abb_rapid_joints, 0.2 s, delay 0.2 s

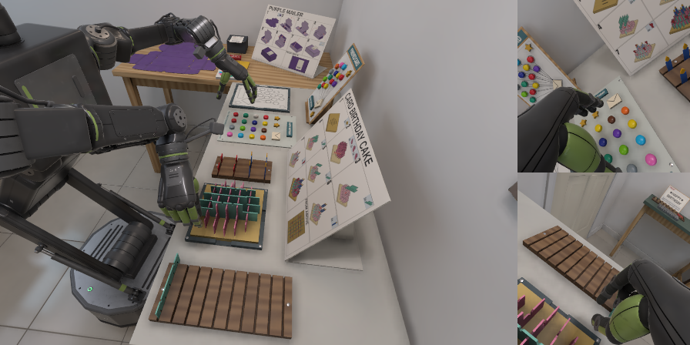R joints 112 17 -120 107 -101 97 -19, 479 -137 108, 20 -2 -98, 31 -95 8, 5, tips 13 32 124, 17 61 126, 6 43 74, -10 41 65, -21 39 59. L joints 63 78 -51 127 65 -81 54, 431 326 161, -1 -2 -100, -99 -12 1, 96, tips 15 12 123, 21 -106 124, 4 -106 125, -13 -107 122, -28 -104 102. Torso joints 353. Base. Camera 667 -439 591, -13 70 -70, 97 22 5
T_ROB_R: MoveAbsJ [112.2,17.5,-120.1,107.5,-101.3,97.0,-19.5], vmax, fine, tool0;
T_ROB_R: g_MoveTo 5.1;
T_ROB_R: Set_thumb [13.3,32.2,123.9];
T_ROB_R: Set_index [17.4,61.2,126.1];
T_ROB_R: Set_middle [6.1,43.4,73.8];
T_ROB_R: Set_ring [-9.6,40.7,64.5];
T_ROB_R: Set_little [-21.4,39.1,59.3];
T_ROB_L: MoveAbsJ [63.3,77.9,-50.5,127.1,64.5,-81.4,53.8], vmax, fine, tool0;
T_ROB_L: g_MoveTo 96.0;
T_ROB_L: Set_thumb [15.0,12.0,123.1];
T_ROB_L: Set_index [21.1,-105.7,124.2];
T_ROB_L: Set_middle [4.0,-106.2,125.3];
T_ROB_L: Set_ring [-12.6,-106.9,121.5];
T_ROB_L: Set_little [-28.2,-104.4,102.2];
Set_torso [353.4];
Set_base [0.0,0.0,0.0];

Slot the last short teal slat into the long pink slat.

T_ROB_R: MoveAbsJ [114.7,28.3,-125.6,116.5,-115.1,87.2,-32.8], vmax, fine, tool0;
T_ROB_R: g_MoveTo 3.9;
T_ROB_R: Set_thumb [14.3,33.2,123.9];
T_ROB_R: Set_index [15.8,60.7,125.6];
T_ROB_R: Set_middle [6.1,43.4,73.9];
T_ROB_R: Set_ring [-9.6,40.7,66.0];
T_ROB_R: Set_little [-21.0,38.7,59.5];
T_ROB_L: MoveAbsJ [63.3,78.0,-50.5,127.1,64.5,-81.3,53.7], vmax, fine, tool0;
Set_base [-0.1,-0.1,0.0];
